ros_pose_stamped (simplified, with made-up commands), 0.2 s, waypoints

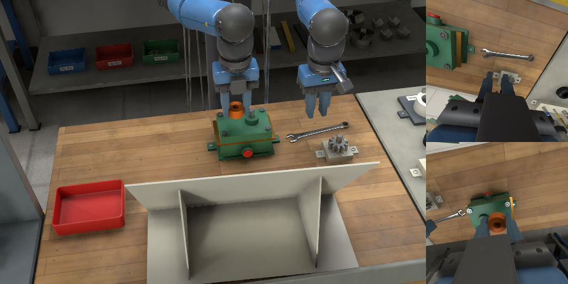R 524 -5 135, 0 0 -100, 10 -99 0, 37. L 509 186 107, 0 0 -100, -17 99 0, 22. Base. Camera 1353 -45 839, -72 -1 -70, 2 100 -4
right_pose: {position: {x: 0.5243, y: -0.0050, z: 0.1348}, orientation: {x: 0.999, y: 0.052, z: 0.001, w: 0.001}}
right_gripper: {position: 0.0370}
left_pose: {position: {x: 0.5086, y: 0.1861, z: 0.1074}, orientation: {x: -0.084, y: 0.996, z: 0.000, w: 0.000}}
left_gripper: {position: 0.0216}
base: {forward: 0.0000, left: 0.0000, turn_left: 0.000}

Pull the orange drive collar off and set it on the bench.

right_pose: {position: {x: 0.5532, y: -0.0656, z: 0.1048}, orientation: {x: 0.999, y: 0.053, z: 0.000, w: 0.002}}
right_gripper: {position: 0.0270}
left_pose: {position: {x: 0.4771, y: 0.1067, z: 0.1074}, orientation: {x: -0.100, y: 0.995, z: 0.000, w: -0.003}}
base: {forward: 0.0002, left: -0.0006, turn_left: 0.000}
